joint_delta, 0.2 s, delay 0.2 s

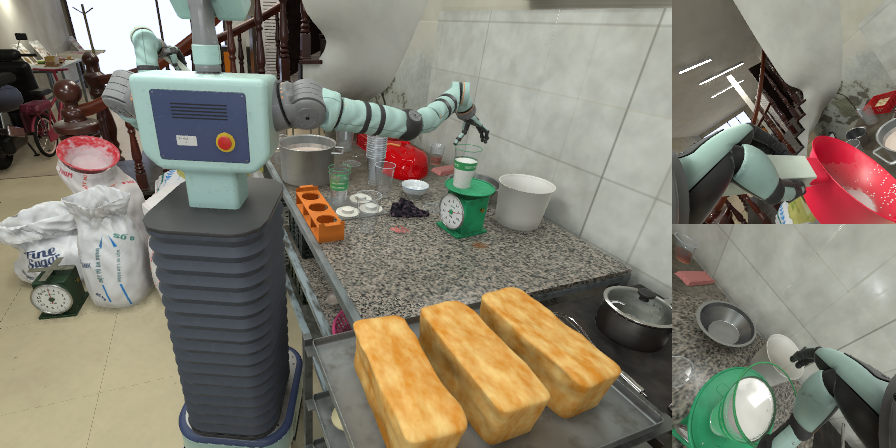R joints 29 70 12 48 59 -86 53, 406 -779 349, 0 1 -100, 45 -89 0, 81, tips 12 -23 95, 18 102 96, 3 103 97. L joints 51 21 24 113 68 -126 52, 540 305 549, 47 -19 -86, -88 -6 -47, 27, tips 12 -18 105, 18 -57 105, 4 -58 105. Torso joints 372. Base. Camera -989 -380 731, 88 5 -47, 7 -100 3

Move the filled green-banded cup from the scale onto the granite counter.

R472483498509484534503500t500500500i500501500m500500500 L500500501500500501500485t503481495i499513496m500505499 B500500500
